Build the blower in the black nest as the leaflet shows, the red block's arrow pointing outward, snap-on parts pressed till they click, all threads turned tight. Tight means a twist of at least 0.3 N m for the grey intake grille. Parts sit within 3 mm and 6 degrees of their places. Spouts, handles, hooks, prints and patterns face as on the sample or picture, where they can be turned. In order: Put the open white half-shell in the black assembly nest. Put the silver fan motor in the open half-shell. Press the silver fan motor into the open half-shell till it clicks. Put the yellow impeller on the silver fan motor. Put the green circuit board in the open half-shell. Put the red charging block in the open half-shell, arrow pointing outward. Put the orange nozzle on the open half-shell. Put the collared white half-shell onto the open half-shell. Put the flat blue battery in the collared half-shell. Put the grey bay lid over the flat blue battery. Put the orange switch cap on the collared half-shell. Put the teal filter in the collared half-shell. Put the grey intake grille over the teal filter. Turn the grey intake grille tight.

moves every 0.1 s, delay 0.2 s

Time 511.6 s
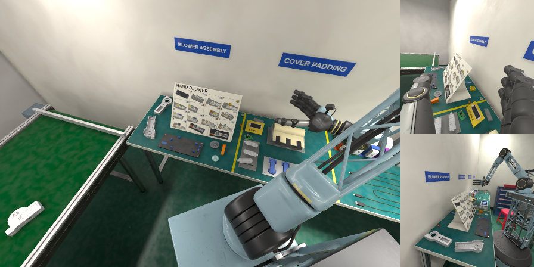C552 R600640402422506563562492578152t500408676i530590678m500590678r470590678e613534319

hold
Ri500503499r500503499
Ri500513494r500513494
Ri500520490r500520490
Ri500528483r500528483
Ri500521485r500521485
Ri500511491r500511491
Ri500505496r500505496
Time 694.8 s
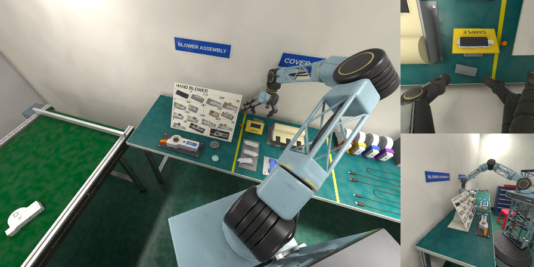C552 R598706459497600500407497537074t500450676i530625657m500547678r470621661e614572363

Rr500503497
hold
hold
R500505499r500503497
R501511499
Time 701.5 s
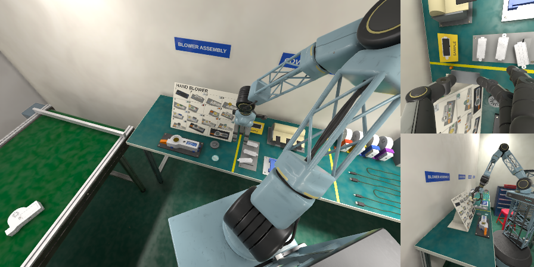C552 R553687413515594531485534407045t500463675i530594676m500532677r470594676e591530340

R448505490501468495500e487503516
R447506491499468495500e484505519
R446507492496468495500e481505521
R445508493494469495500e477506522
R446509494492469495500e475508524
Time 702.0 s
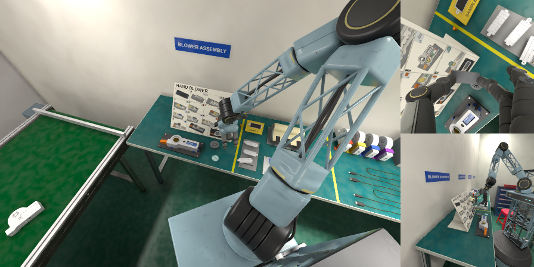C552 R528690408505593537535533413045t500463675i530594676m500532677r470594676e583532349

R449509494490471495500e478511525
R454510494488474495500e484516528
R458510494487476495500e490523531
R460512494486476495500
R462513494486476496500
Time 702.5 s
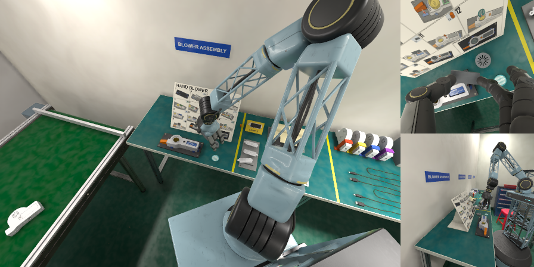C552 R503694404499597522577515438045t500463675i530594676m500532677r470594676e572539363

R468514494487479496500
R475513495489482497500
R485510497493488499500
R494507499497494500500
R499503500
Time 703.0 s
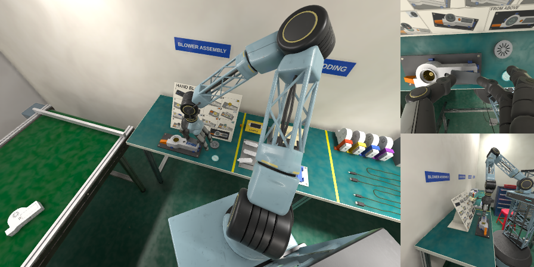C552 R487701401502600501595498468045t500463675i530594676m500531677r470594676e569555378

hold
R500500500500500500500
hold
hold
R500502500501498502500
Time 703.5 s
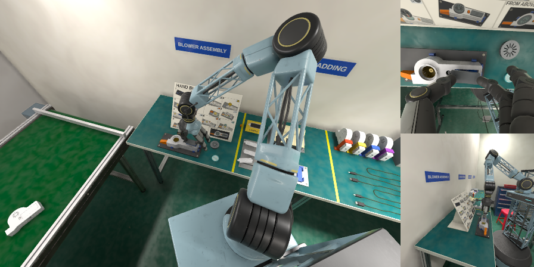C552 R486702400502600499596498471045t500463675i530594676m500531677r470594676e569556379

R500504499502496503500
R500505499503495504500
R499504498503495504500
R499504498
R500504499501499501500
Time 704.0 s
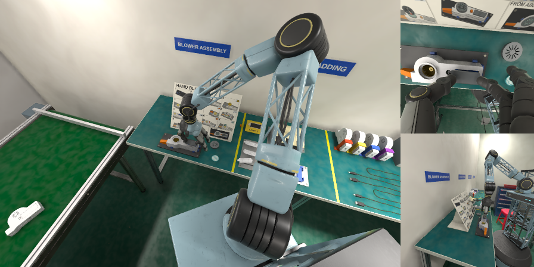C552 R486704400497600503597504477045t500463675i530594676m500531677r470594676e571557378

R500504500
R500503500
R502502500
R503502501501500499500
R505502501501500498500
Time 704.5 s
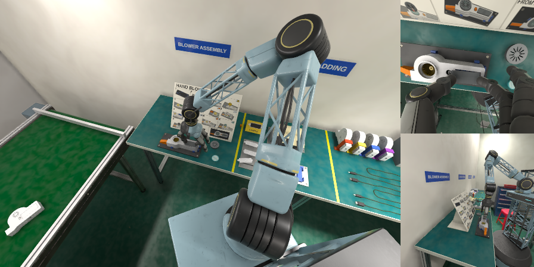C552 R485705400496600503597505478045t500463675i530594676m500531677r470594676e571557379

R504502501501500498500
R503502500501500496500
R500503499502500495500
R497502498502500496500
R498502498
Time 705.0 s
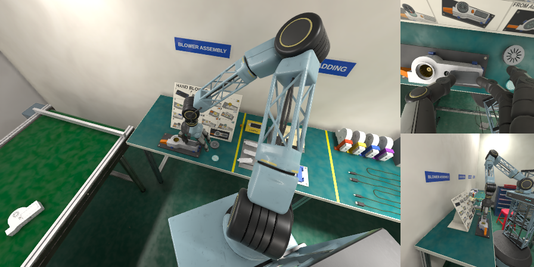C552 R487706400500600505598502478045t500462675i530594676m500530677r470594676e567556379

hold
R499502499500499499500
hold
hold
hold
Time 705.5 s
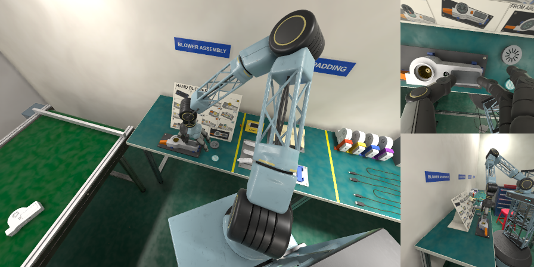C552 R486706400502600507598500478045t500464675i530594676m500532677r470594676e566555379

R500506499
R500510499
R500513499
R500515499
R500517499
R500519499
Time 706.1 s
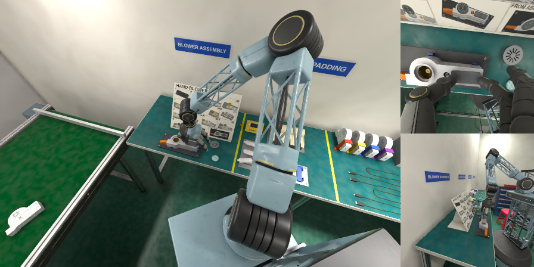C552 R486707401501600508597501477045t500465674i530594676m500533676r470594676e565555380

hold
hold
R501514498
R501510498
R501505498
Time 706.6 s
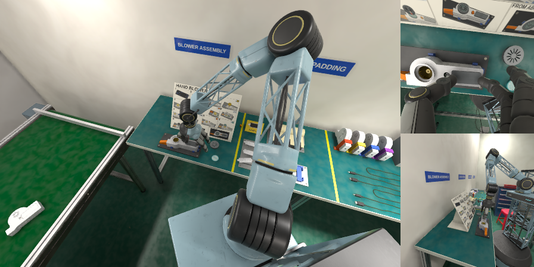C552 R486707401501600508597501477046t500464674i530594676m500533676r470594676e565555379

R500502498
hold
hold
hold
R500500500500500500500
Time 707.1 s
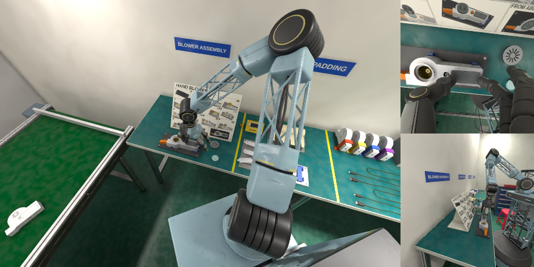C552 R486706400501600508597500477045t500464675i530594676m500532677r470594676e565554379

hold
hold
hold
R500500500500500500500
hold
hold
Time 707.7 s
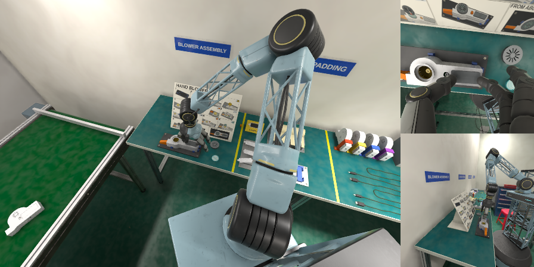C552 R486706400501600508597501477045t500464675i530594676m500532677r470594676e566554378

hold
Ri500501500r500501500
Rt500502500i500509496m500495499r500509496
Rt500498500i500520489m500503500r500520489
Rt500495501i500517490m500508501r500522486
Rt500494501i500516489m500509501r500520486
Rt500493501i500514489m500506501r500513490
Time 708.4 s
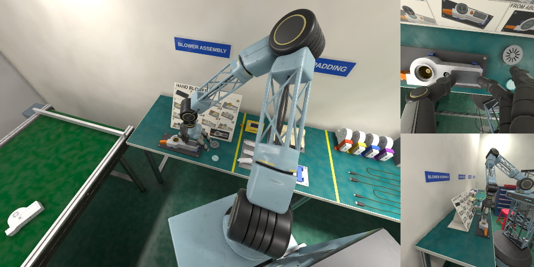C552 R486706400501600508597501477048t500463675i530611668m500534677r470611667e566554378

Rm500502500
Rt500494501
R499500500r500501499
R499496499499499499500
R499491499499498498500t500496500
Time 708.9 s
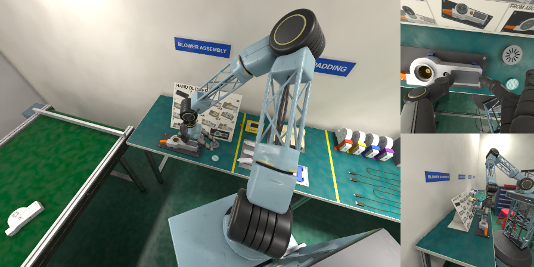C552 R486706400501600508597501477058t500458676i530624657m500540678r470624658e566554378

R500487499t500500499
R501487499t500502500
R501492500t500503500
R500497500
hold
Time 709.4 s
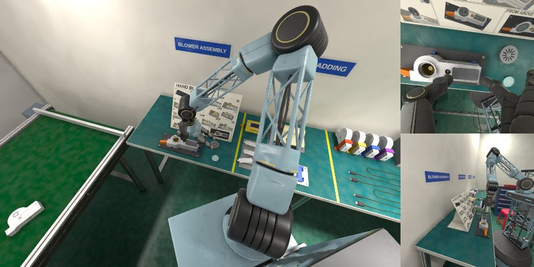C552 R487701400502600507598499479060t500456676i530624657m500540678r470624657e566551376

hold
Rm500501500
Rt500491503m500509503
Rt500474505m500526504
Rt500458502m500540502
Rt500461498m500539497
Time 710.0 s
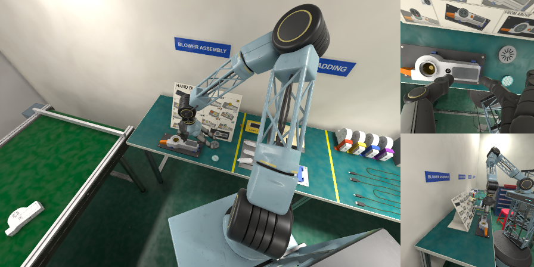C552 R486701400502600507598499479068t500454678i530624657m500545680r470624657e566551376

Rt500470494m500526495
Rt500485496
hold
Rt500497499
R500499500t500502499m500498500
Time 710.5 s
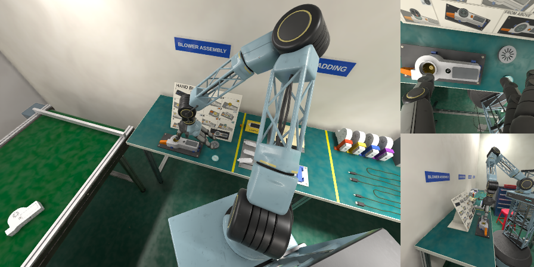C552 R486701400502600507598499479152t500408677i530624657m500589678r470624657e566551376

R501498501500502500500t500506499m500494500
R505497501500504501500t500508499m500491500
R515495503500508501500t500509500m500490500
R527493504499512501500t500510500m500490500
R540492506499515501500t500509500m500490500
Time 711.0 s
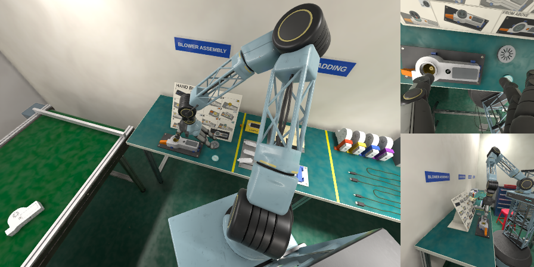C552 R488700400502600507597500475144t500415676i530624657m500582678r470624657e568550374

R549492506498517502500t500508500m500489500
R554491504497517503500t500506500m500489500
R556491501497515504500t500506500m500489500e547495469
R555492499496514505500t500507499m500489500e543493466
R555494497496515506500t500508499m500489500e539493465
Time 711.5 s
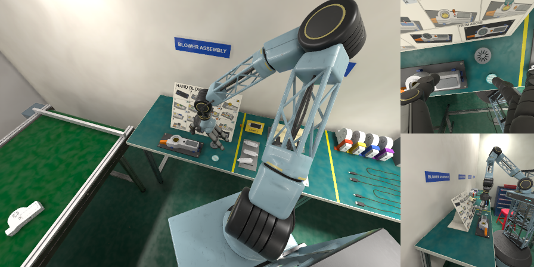C552 R513695403499600503585502448113t500427677i530624657m500564678r470624657e586544361

R554495497497518506500t500508499m500489500e537494463
R556496496499520506500t500509500m500488498e538496461
R557497499500523506500t500509500m500488493
R557499502499525507500t500510500m500488488
R555502508498527509500t500510500m500490485
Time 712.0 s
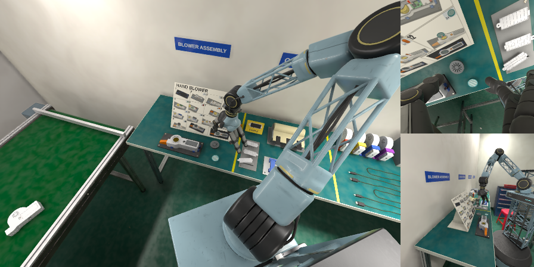C552 R538693402490599501566508425087t500438676i530624657m500548677r470624657e606541342

R554504515497527512500t500509500m500491489
R550506524495526513500t500509496m500491494
R545508532492524514500t500510491m500490498
R536511541490521511500t500511486m500490499
R526513547490517506500t500511486m500495500
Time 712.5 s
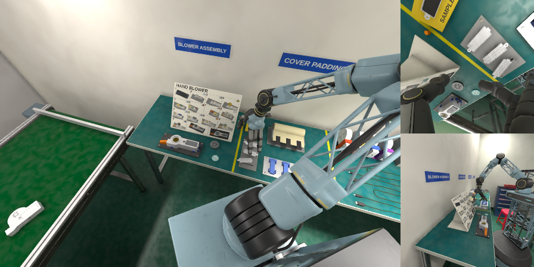C552 R566694412470595502519509402052t500454672i530624657m500529660r470624657e629556330

R512514551490513499500t500510490m500495500e500537541
R501515553491510492500t500508495m500496500e493539549
R493517552491508486500t500507499e484538555
R487518550493506483500t500506500e474534558
R485517540495503484500t500505501e468521551
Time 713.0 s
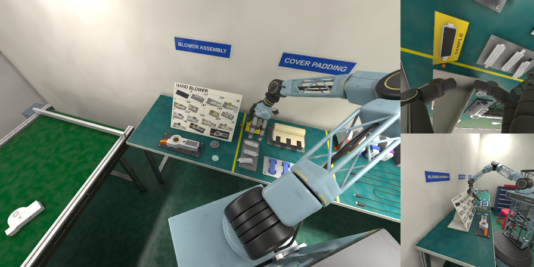C552 R572702437472596492496491401029t500469657i530624657m500521660r470624657e630577349

R487515527497502487500t500506500e468509540
R492510514499501491500t500505500e478502524
R496506506500501495500t500501500e489501511
R499503501t500501499i500499501m500497499r500499501e496499503
Rt500501500i500501500m500500501r500500499
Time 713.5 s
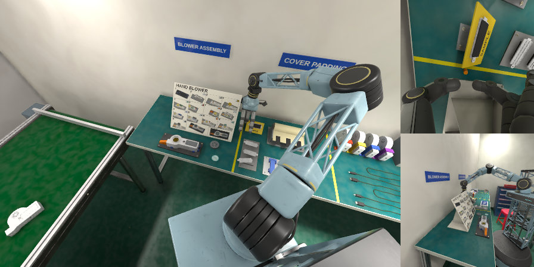C552 R568709449489599487490486402021t500475658i530624657m500520660r470624657e619584366

Rm500499500r500500499
Rt500503499i500497502m500496498r500498502
Rt500502500i500499500m500501500r500501499
R499505499i500502498
R498511497r500501499
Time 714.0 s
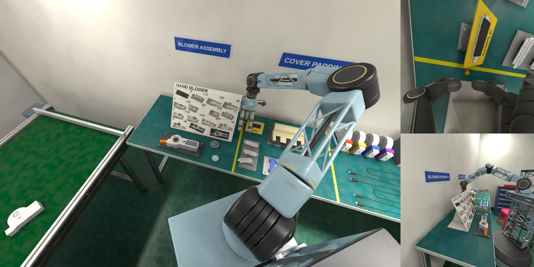C552 R568709449490599487489486402017t500477658i530621660m500517659r470624657e618584366

R497518496i500505496
R497520496i500505496
R497519497i500503497
R498515498i500501499
R498512499i500501499
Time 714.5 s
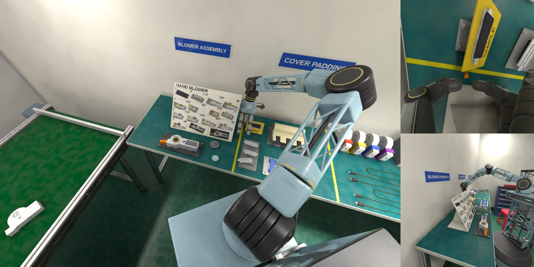C552 R567716448490599487489486402019t500478658i530624657m500520660r470625657e618588368

R499510499
R500506499
R500502499
hold
hold
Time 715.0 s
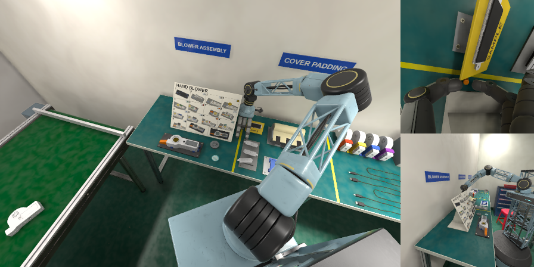C552 R566721447490599487489486402019t500478658i530623659m500520660r470625657e618590369

Rt500502500m500498500
Rt500505500m500495500
hold
Rt500504500m500495500
Rt500504500m500495500
R500500500m500495500
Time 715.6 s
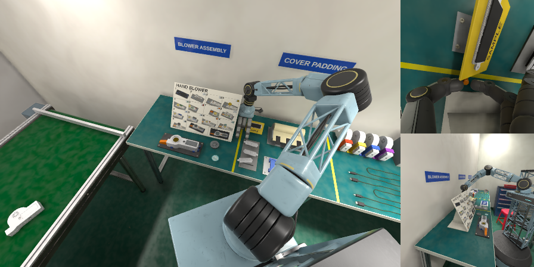C552 R566721447490599487489486402011t500482658i530623659m500516660r470625657e618590369

Rt500504500m500495500
Rt500501499i500501499m500496498r500499501
Rt500502498i500498501m500495497r500494505
Rt500503497i500497503m500493496r500493506
Rt500504498i500497502m500494497r500493506
Rr500493505
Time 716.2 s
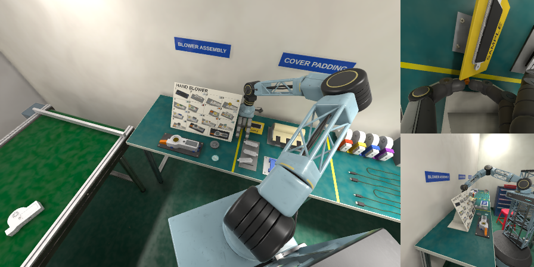C552 R566721447490599487489486402006t500483658i530620661m500512660r470622659e618590369

Ri500499501
Ri500495504r500496503
hold
Ri500499501
Ri500500499
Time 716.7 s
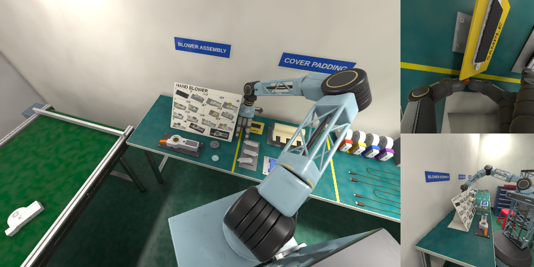C552 R566721447490599487489486402005t500484658i530615665m500512660r470613666e618590369

hold
hold
R500498500i500498501
R500494500
R500488498500500501500i500498502m500494497r500499500
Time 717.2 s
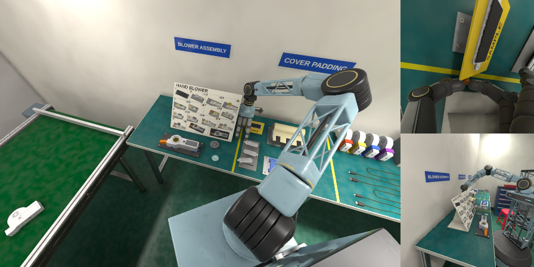C552 R566721447490599487489486402005t500484658i530613665m500512660r470613667e618590369

R500483495501498503500t500504498i500498502m500493497r500498501
R501478486504494509500i500496503m500492496r500497502e520486474
R502475476507489514500t500505497i500495503r500496503
R503473469509487517500t500506497i500495503m500491495r500495503
R501474466509488518500i500494503m500490495r500494503
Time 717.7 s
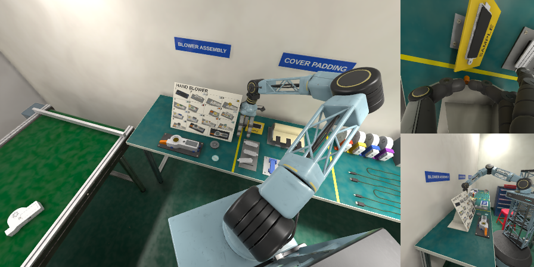C552 R566711440478597492501492400005t500484658i530608669m500512660r470609669e625585360

R499475465508489518500t500507496i500494503m500489494r500495503
R495474461507492518500i500494503r500495503
R490473456505496519500t500508495i500494503m500488493r500494503
R481475455498504516500i500494503r500494503
R472480457489512510500
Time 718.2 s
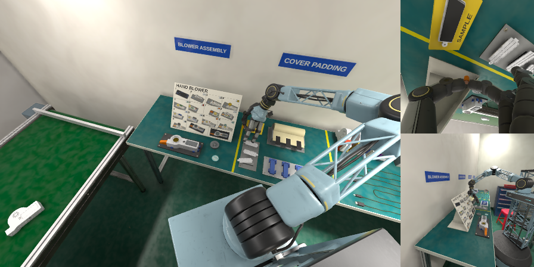C552 R564698423453589499514506401005t500484658i530601673m500512660r470601673e646589331

R462488465482518503500i500496502r500496502
R457494473477521497500
R453500481477520493500
R449503487480516489500e464475546
R446505490483512488500e469495548
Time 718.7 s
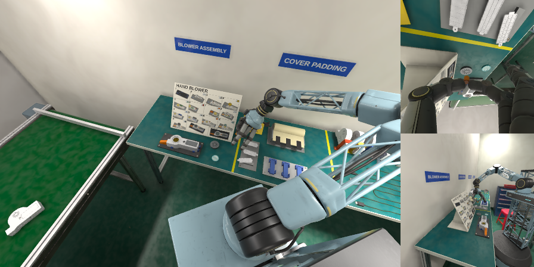C552 R546693406450586489484479404005t500484658i530595676m500512660r470596676e640576332

R444506494487508487500e472510551
R441506498490505488500e472520554
R439505501492504489500e472529554
R440502502493506491500e469526550
R441500504494508493500
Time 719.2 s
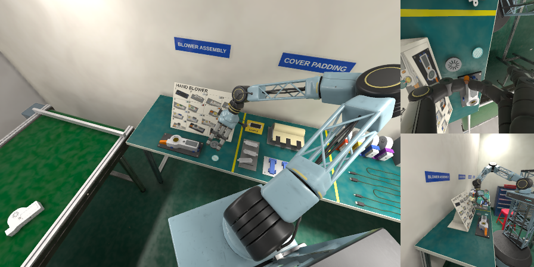C552 R515696403468591475463464415005t500484658i530595676m500512660r470595676e625580358

R441497504496509494500
R441498503499508495500
R442501501505504494500e447484530
R445509500511497493500e448492529
R453515499514493492500e454502527
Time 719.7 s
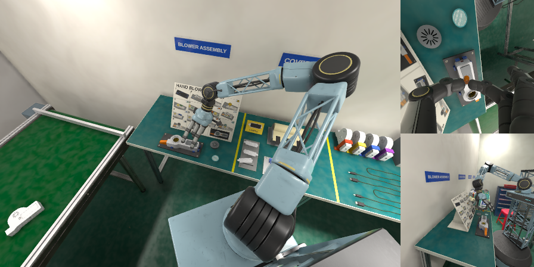C552 R488696404475594476450466421005t500484658i530595676m500512660r470595676e600579378

R468521499513492494500e462504521
R483520499509494496500e474500513
R494515499505496498500e485500507
R499509500
R500504500
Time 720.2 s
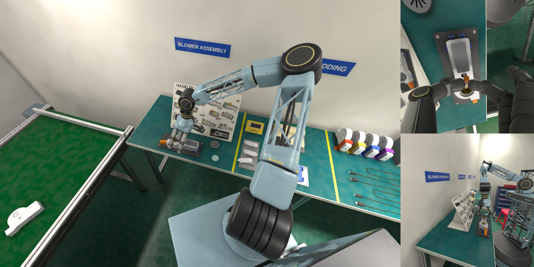C552 R474705404486599491456485411005t500484658i530595676m500512660r470595676e582579387

hold
hold
R501500500
hold
hold
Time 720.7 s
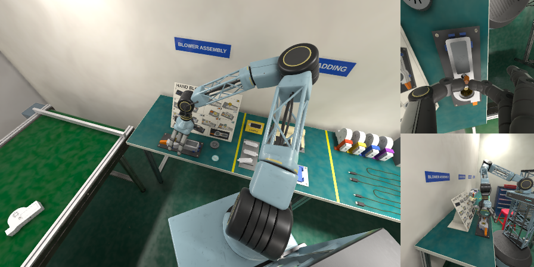C552 R474706404486599491457486411005t500484658i530595676m500512660r470595676e582580388

R499502501498500502500
R499503503496500505500
R500504504495500506500
R500504504495500506500
R499504502496500505500
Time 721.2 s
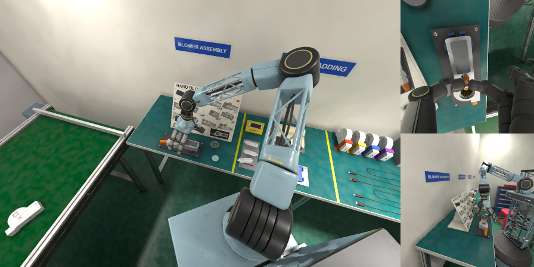C552 R473707405480597486458478412005t500484658i530595676m500512660r470595676e586585388

R499504501
R501504501501500500500
R500504501504500498500
R500504500506500497500
R499502499507500496500
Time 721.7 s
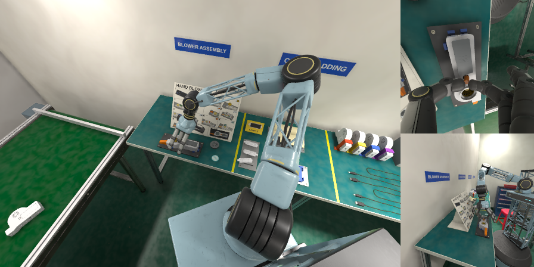C552 R473709405478596485458477412005t500484659i530595676m500512660r470595676e588588388

R499501498508500496500
R499501498508500496500
R499501498508500496500
R499502498508500496500
R498501498506500497500
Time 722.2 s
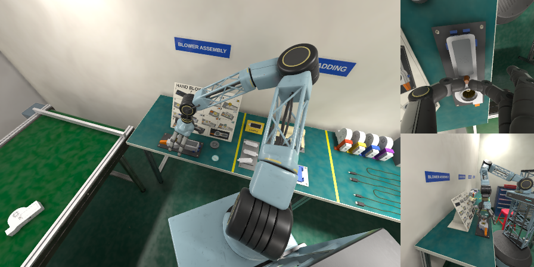C552 R473709405484599498457491410005t500484658i530595676m500512660r470595676e580578388

hold
R500501500
hold
hold
R500504500
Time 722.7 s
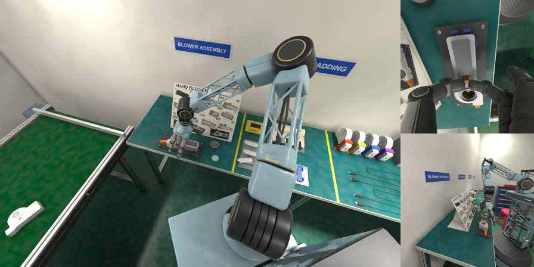C552 R473709404487599503457497410005t500484658i530595676m500512660r470595676e576574387

R500508500
R500511500
R500513500
R500514500
R500514500
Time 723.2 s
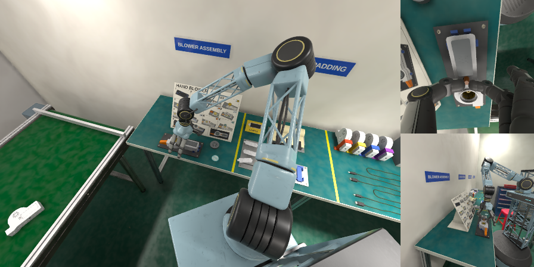C552 R473711405487599504457498410006t500484656i530595676m500513659r470595676e575575388

hold
hold
R500507499
R500502499
R500499499
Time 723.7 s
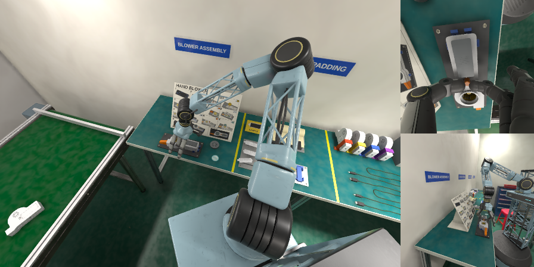C552 R473712405487599504457498410006t500484655i530595676m500513659r470595676e575575388

R500496499
R500496499
hold
hold
hold
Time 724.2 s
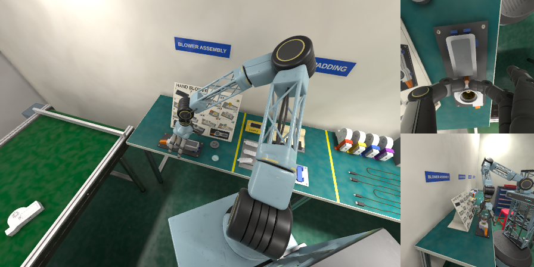C552 R473710404487599503457497410005t500484658i530595676m500512660r470595676e575574387

hold
Rt500507497m500490495r500499500
Rt500503499m500496498
Rt500499500m500500499r500501500
Rm500501500r500501500
Rt500498500
Rm500501500
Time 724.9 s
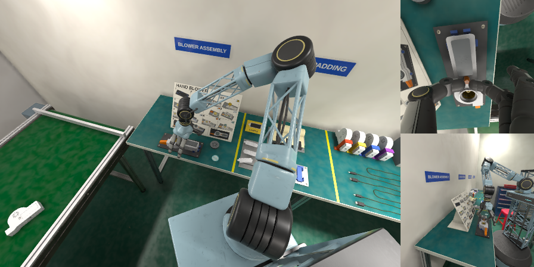C552 R473710404487599503457497410007t500483658i530595676m500513660r470596676e575574387

Rt500497500m500503500
Ri500507497m500504500r500507497
Rt500499500i500516492r500517491
Ri500517490r500517490
Ri500516489r500514490
